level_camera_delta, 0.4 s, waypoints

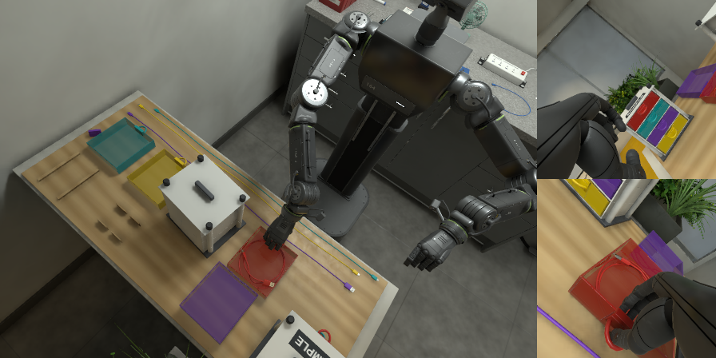R 167 971 346, -1 100 0, -56 0 -83, 17, tips 12 25 104, 18 55 105, 3 55 105, -10 56 102, -24 57 92. L 459 754 229, -34 86 -38, 75 50 44, 15, tips 14 -20 90, 14 -59 91, 5 -37 62, -8 -34 55, -18 -33 50. Base. Camera 1010, 12 85 51, 99 -14 0

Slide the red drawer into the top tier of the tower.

R500501501500501500491t500505500i500495500m500496500r500494500l501495500 L500500500500500500501t500501500i500500500m500500500r500500500l500500500 B500500500
